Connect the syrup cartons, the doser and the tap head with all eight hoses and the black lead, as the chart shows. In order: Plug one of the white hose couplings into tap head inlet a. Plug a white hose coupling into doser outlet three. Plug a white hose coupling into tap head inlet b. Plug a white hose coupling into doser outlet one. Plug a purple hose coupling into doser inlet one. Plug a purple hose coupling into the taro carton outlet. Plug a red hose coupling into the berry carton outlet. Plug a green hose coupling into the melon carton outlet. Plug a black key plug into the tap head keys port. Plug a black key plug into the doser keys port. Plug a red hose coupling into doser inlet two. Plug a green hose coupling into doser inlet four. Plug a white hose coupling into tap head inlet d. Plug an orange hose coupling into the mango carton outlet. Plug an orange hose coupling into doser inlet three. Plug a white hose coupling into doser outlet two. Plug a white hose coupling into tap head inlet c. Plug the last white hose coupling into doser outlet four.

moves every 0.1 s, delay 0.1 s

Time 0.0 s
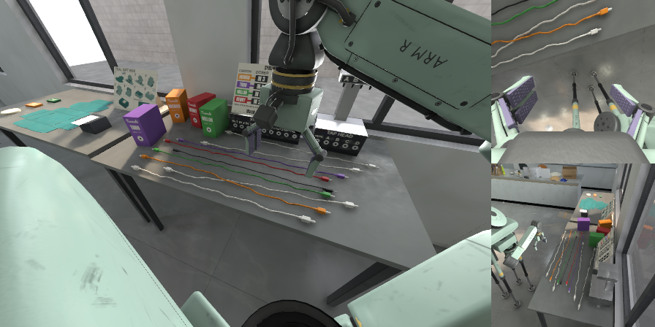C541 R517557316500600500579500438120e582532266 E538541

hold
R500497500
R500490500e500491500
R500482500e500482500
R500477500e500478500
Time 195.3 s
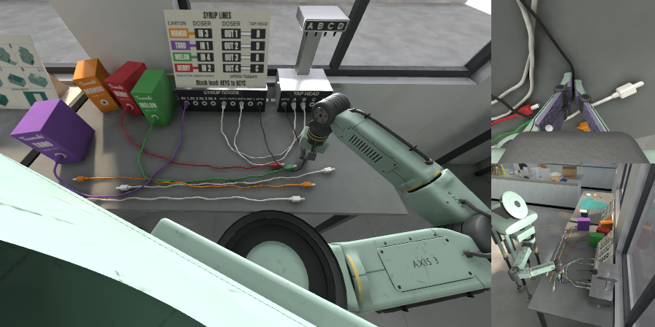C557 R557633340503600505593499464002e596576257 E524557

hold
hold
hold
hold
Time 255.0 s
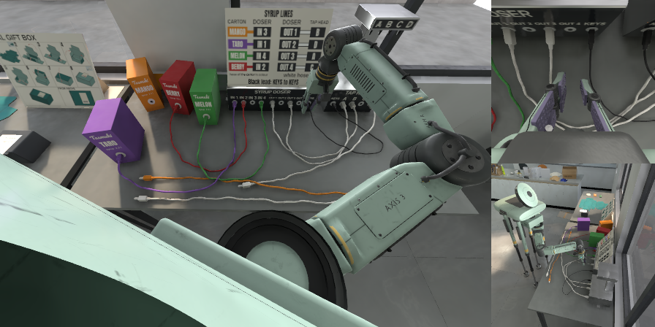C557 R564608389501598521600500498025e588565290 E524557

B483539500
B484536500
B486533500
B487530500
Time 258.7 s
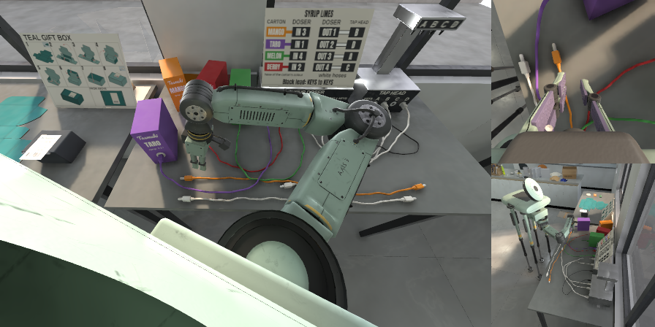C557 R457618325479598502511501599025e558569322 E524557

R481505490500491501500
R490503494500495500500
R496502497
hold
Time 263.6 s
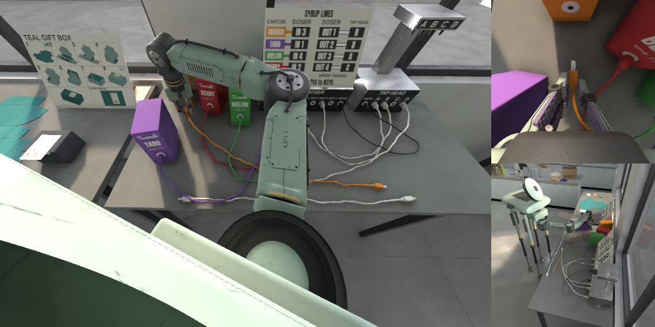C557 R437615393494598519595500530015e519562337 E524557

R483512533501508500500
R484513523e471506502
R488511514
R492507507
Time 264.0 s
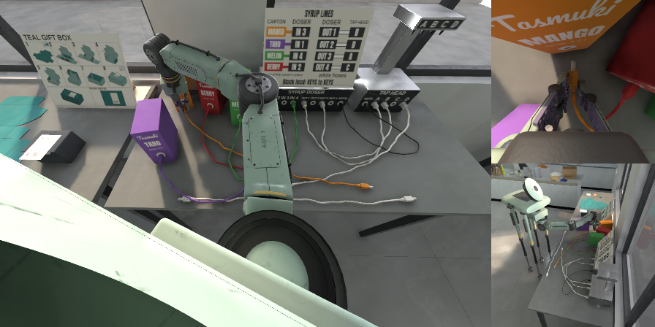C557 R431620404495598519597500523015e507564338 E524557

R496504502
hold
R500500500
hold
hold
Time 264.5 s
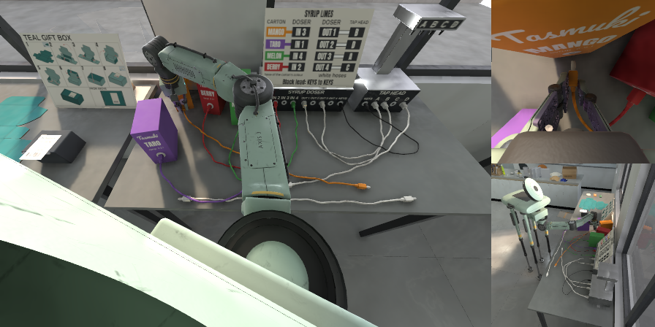C557 R429621405495598520597500524015e504565338 E524557

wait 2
R499499501
R498498502
R497498503
R497499504
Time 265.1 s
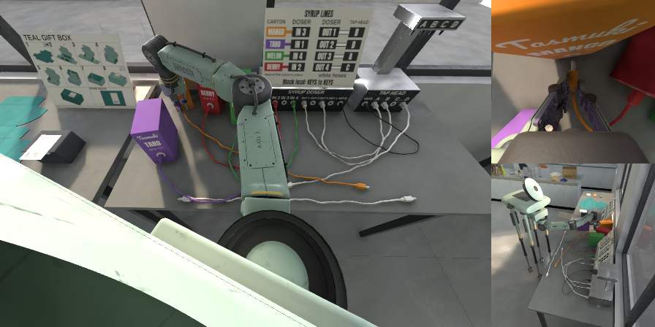C557 R428620405495598520597500524015e503565338 E524557

R498500505
R499500505
R499500505
R499500505
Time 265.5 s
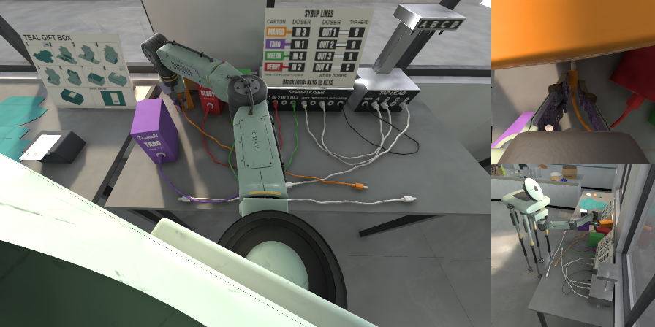C557 R428620408495598520597500524015e500566338 E524557

R499500505
R499500506501501500500
R499501507
R499502508
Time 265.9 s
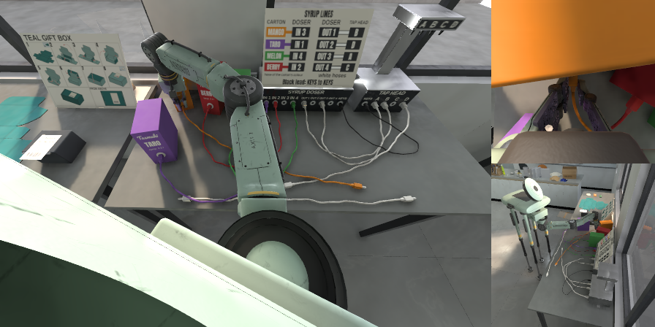C557 R427620409496598519597500523015e498566338 E524557

R499502510502500501500
R499503511503500501500
R499503513
R498503514
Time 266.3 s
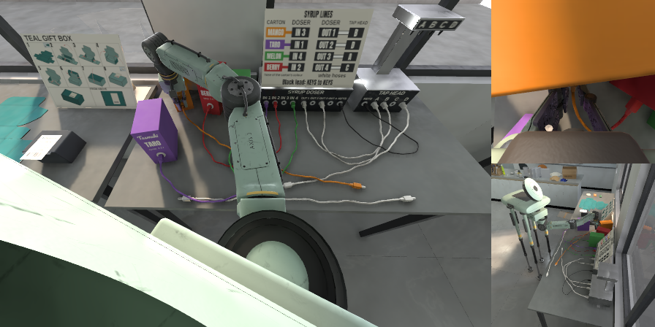C557 R427620410495598519597500524015e497566338 E524557

R498503515
R500502501500500500500
hold
hold
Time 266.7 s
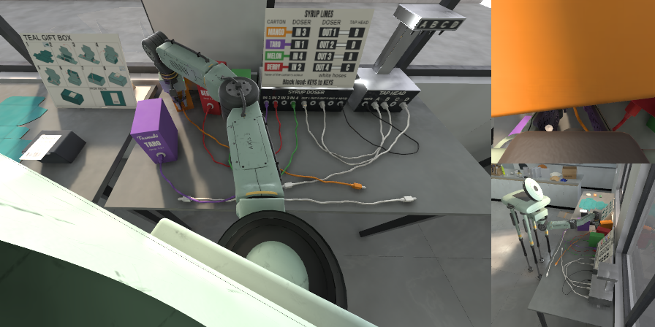C557 R427620410495598519597500524015e496566337 E524557

hold
hold
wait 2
R500501499500501500500
R500501500
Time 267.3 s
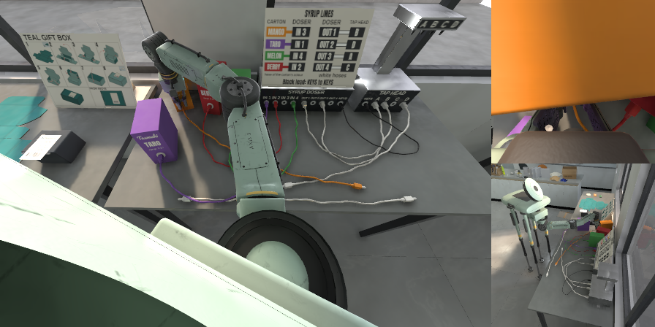C557 R427620411495598519597500525015e496566337 E524557

R500501502501501500500
R499502503
hold
hold
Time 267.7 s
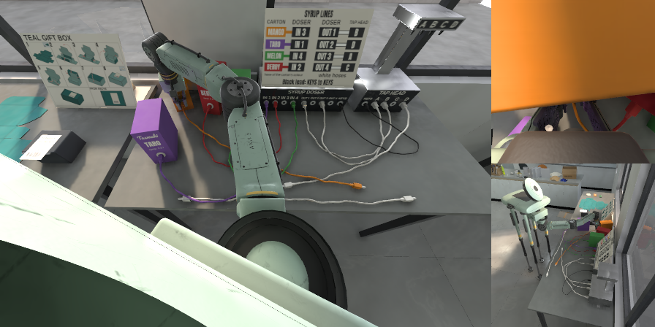C557 R427621411495598520597500524015e496567338 E524557

R500503504
R500504505
R500506507
R499506508502501500500
R499506509
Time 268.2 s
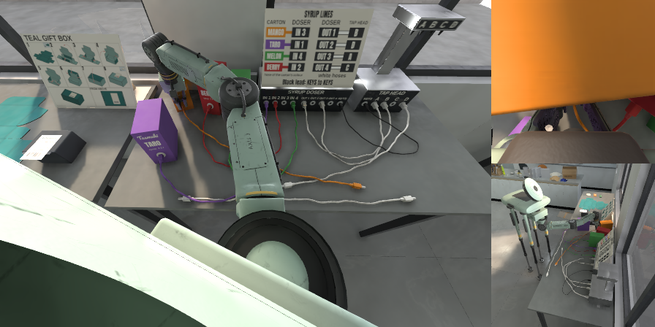C557 R427621411495598520597500524015e495567338 E524557

R499506510
hold
R500502501500500500500
R500503501501500501500
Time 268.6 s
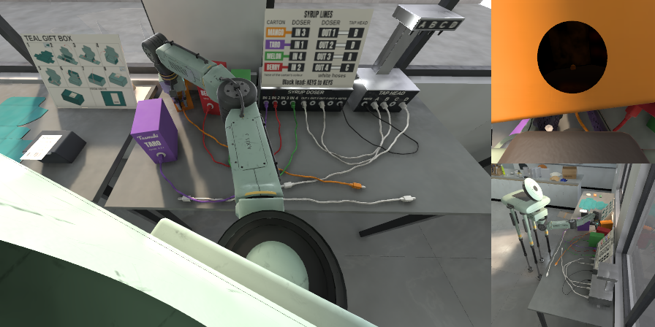C557 R426621412496598520597499524015e494567338 E524557

hold
hold
R499502502500501500500
hold
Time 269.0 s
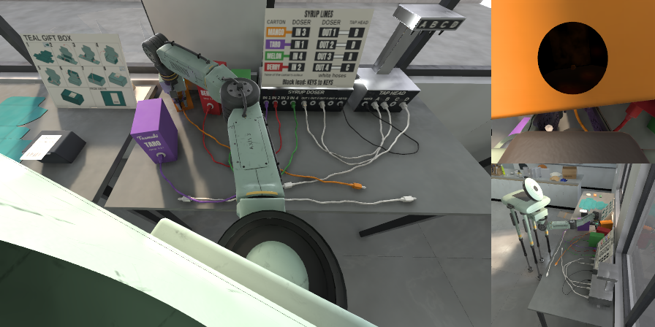C557 R427621411495598520597500524015e496567338 E524557

R500503501
R500502503502501501500
R500501504
R500502506502501501500
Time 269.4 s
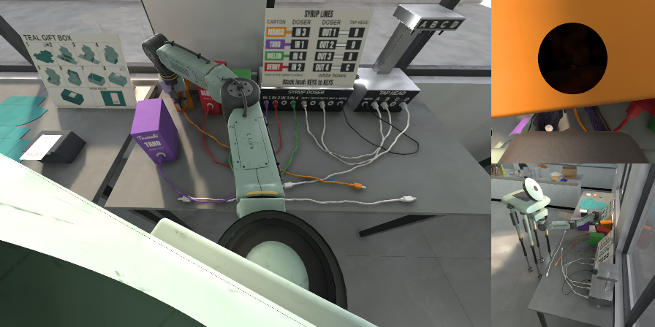C557 R427621411495598521597500524015e496567338 E524557

R499504507
R499504508
hold
R500502501500500500500
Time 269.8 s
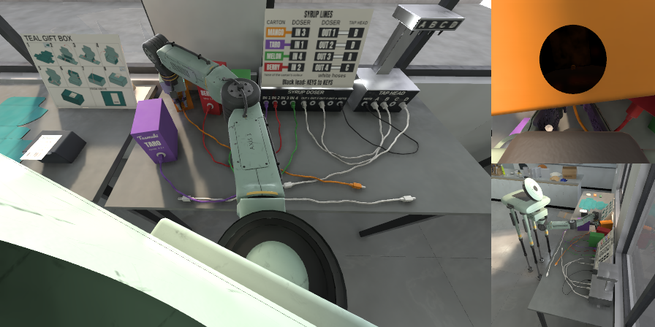C557 R427621412495598521597500524015e496568338 E524557

hold
hold
hold
hold
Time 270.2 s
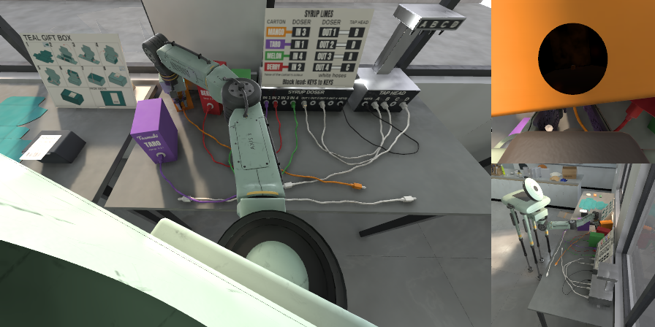C557 R427621411495598521597500524015e497567338 E524557

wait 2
R499501503
R499500504
R499501506
R499503507
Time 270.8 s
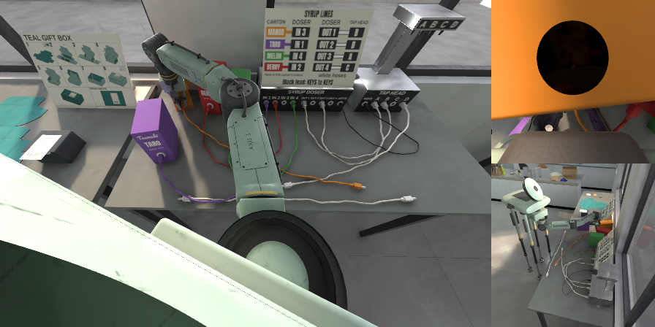C557 R427621411495598520597500525015e496567338 E524557

R499504508
hold
hold
R500502501500500500500
hold
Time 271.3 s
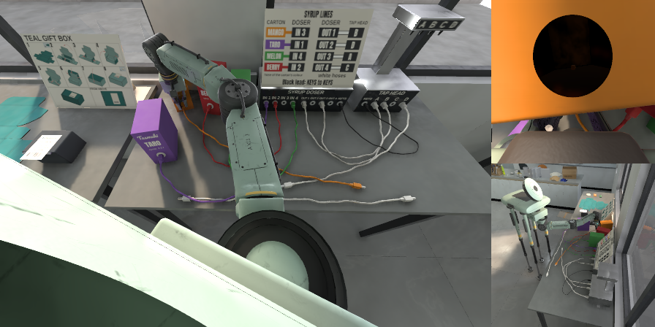C557 R427621412495598519597500525015e495568338 E524557

hold
hold
hold
hold
R500503501501501501500
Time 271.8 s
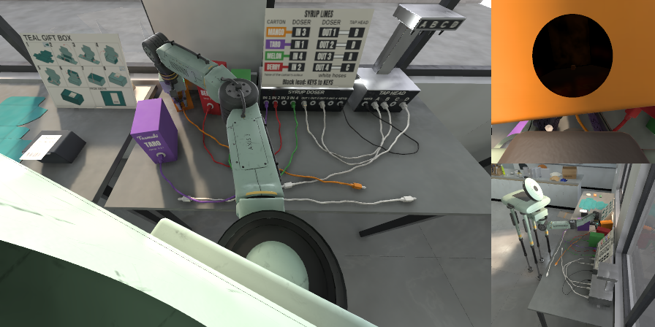C557 R427621411495598519597500525015e495568338 E524557

R500503501502502501500
R500503499
R501503497
hold
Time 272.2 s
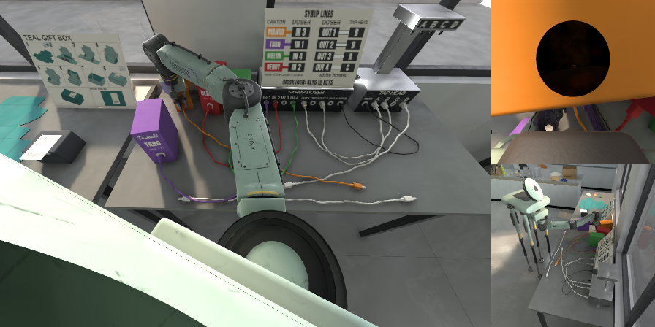C557 R427621411495597522597500524015e498568338 E524557

R501502497
R502501493
R503500489
R503499487
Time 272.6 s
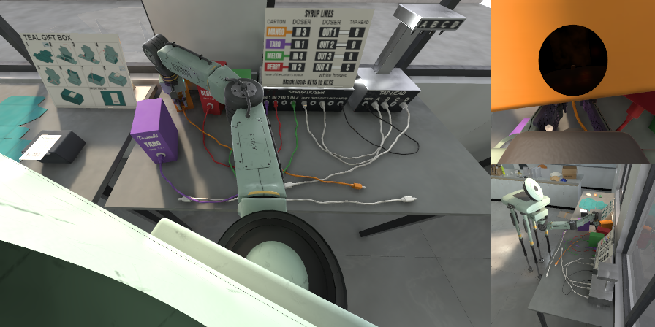C557 R427621410494597522597500524015e499567338 E524557

R503498489
R502498493
R501498496
hold
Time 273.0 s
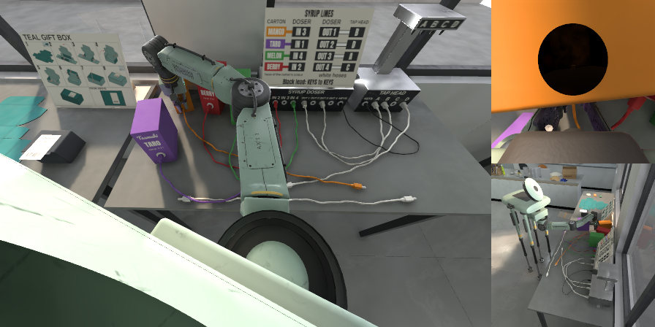C557 R428621407495598521597500524015e502567338 E524557

hold
hold
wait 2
R501498498500499500500
R501498499500497500500
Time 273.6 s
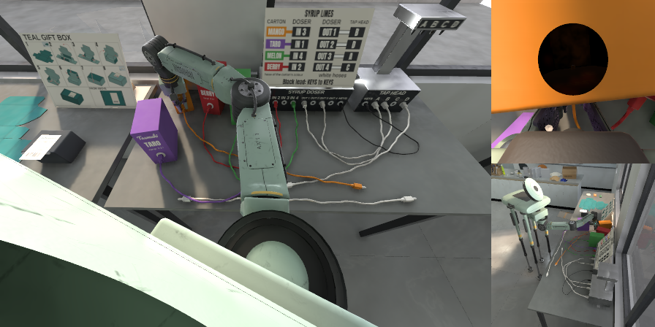C557 R428621407495598521597500524015e502567338 E524557

R501498499500496500500
R501498500500496500500
R500497500500496500500
R500497501500496500500
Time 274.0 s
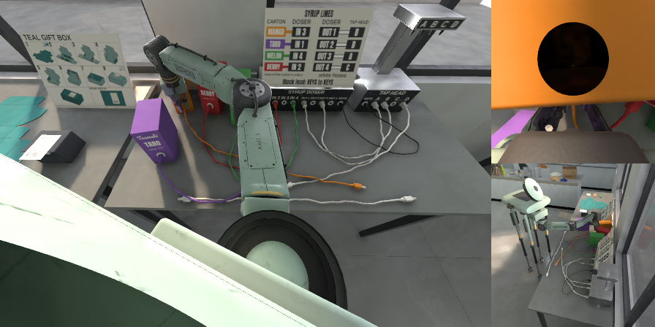C557 R428621407493598520595500530015e503568338 E524557

R500497502501496500500
R500497502501497500500
R500497502501498501500
hold
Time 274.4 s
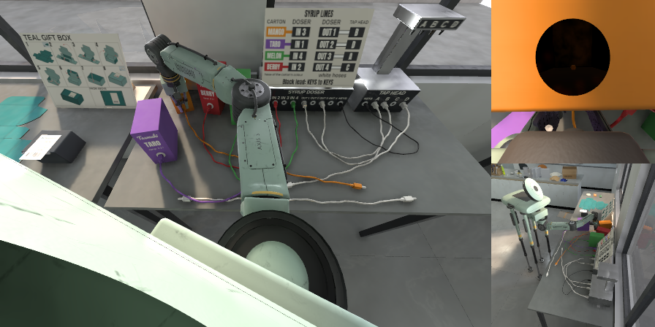C557 R429621407493598519594500534015e503568338 E524557

hold
hold
hold
R499498501501500500509
hold
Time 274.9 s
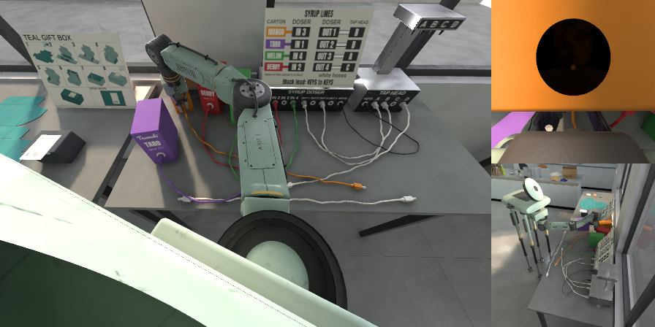C557 R429621407493598519594500535015e503568338 E524557

hold
R500499501501500501508
hold
hold
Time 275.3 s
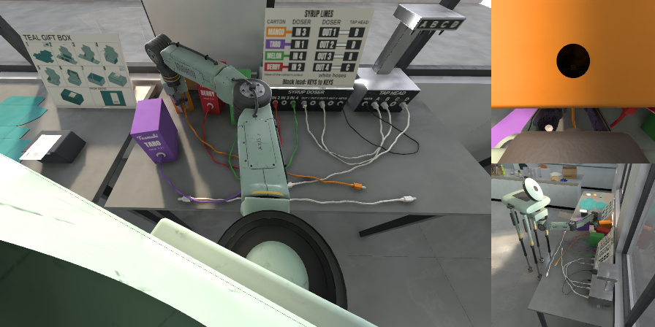C557 R429621407492598520594500535015e503568338 E524557

hold
R500498500
R500497500
hold
R500497500
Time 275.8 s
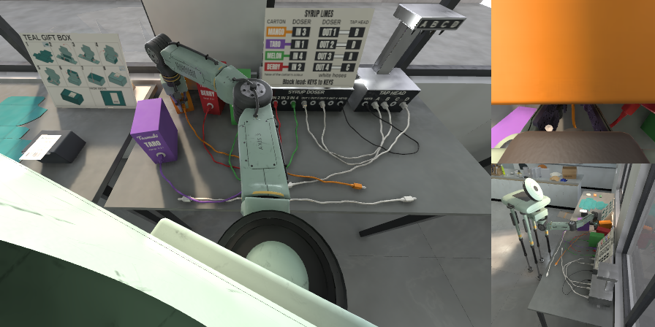C557 R429620407492598520594500534016e503568338 E524557

R499498501
R499498502
R499499503
R499500504
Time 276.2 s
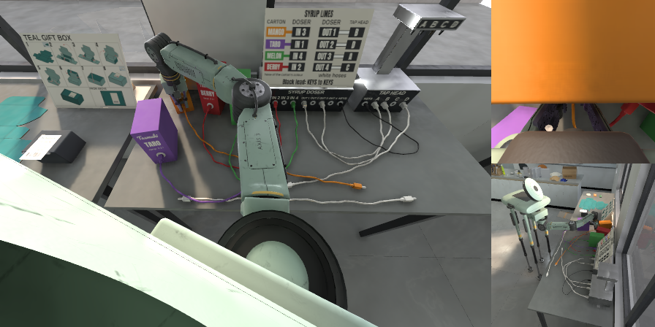C557 R429620407492598519594500535016e502568338 E524557

R499500503501500500500
hold
R499500502
hold
hold
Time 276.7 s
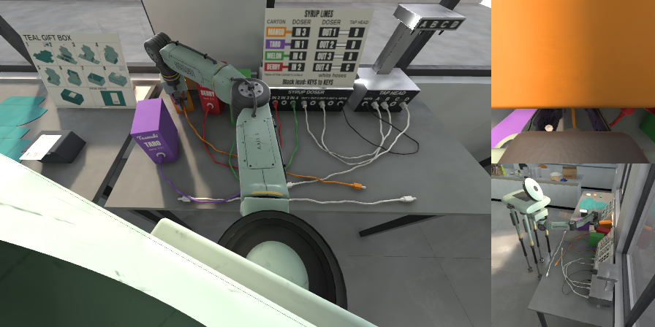C557 R428620408493598519594500535015e502568338 E524557

R499501501
hold
hold
hold
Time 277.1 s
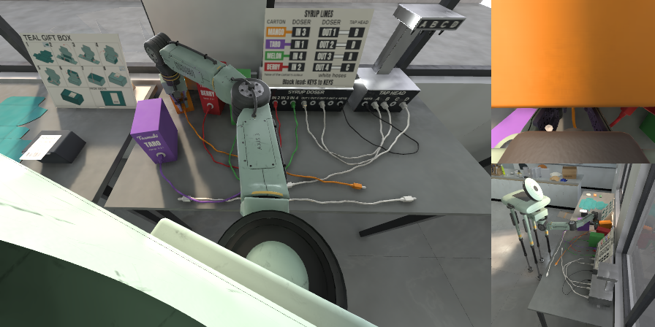C557 R428620408493598520594500535015e502568338 E524557

R499502503
hold
R499501503
R499501503
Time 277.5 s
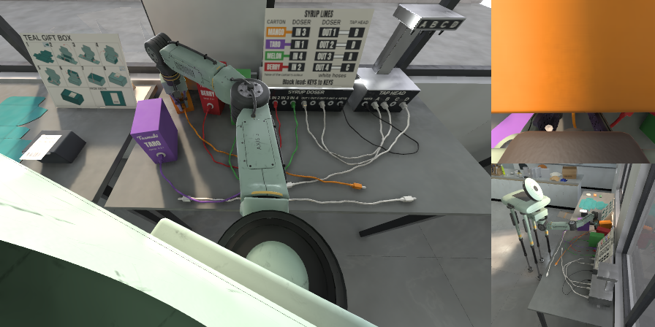C557 R428620408493598520594500535015e502568338 E524557

hold
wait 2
R500500500500500500500
hold
hold
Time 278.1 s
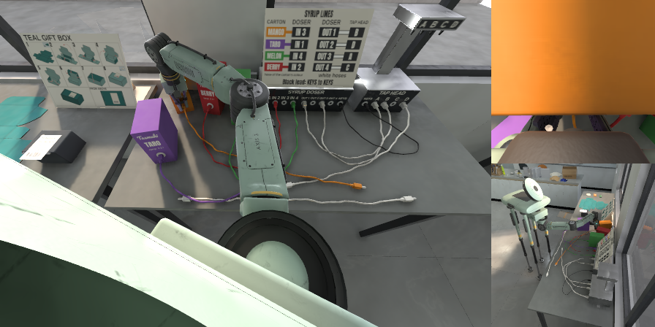C557 R428620408493598519594500535015e502568338 E524557

hold
R500501500500500500510
R500501500500500500508
hold
hold
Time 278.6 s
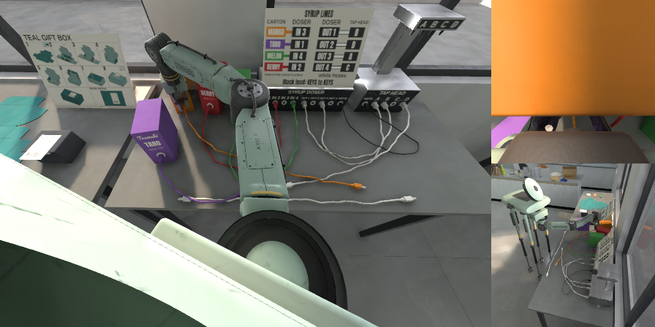C557 R428620408493598519594500535023e502568338 E524557

hold
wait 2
R500500499501500500500
R501500497
R502500495
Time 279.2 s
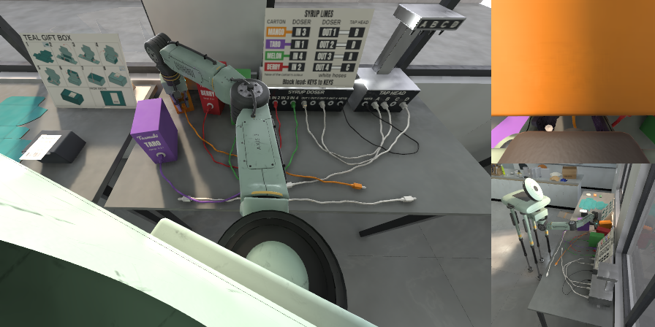C557 R428620408493598520594500535024e502568338 E524557

R502500495
R502501497
hold
R500500499
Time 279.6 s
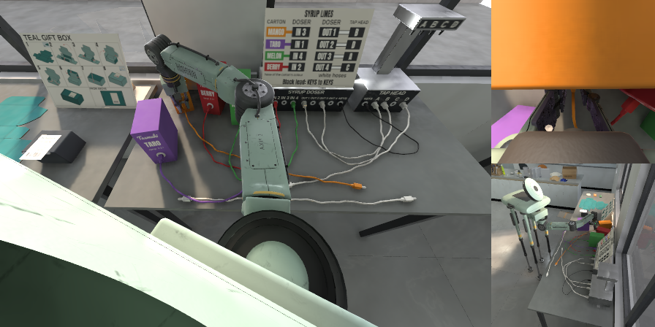C557 R429620406493598520594500535024e505568338 E524557

hold
hold
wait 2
R500500500500500500485
hold
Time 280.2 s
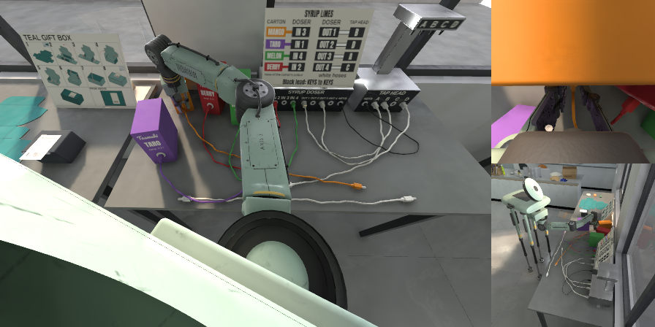C557 R429620406493598520594500535024e505568338 E524557

hold
hold
hold
hold
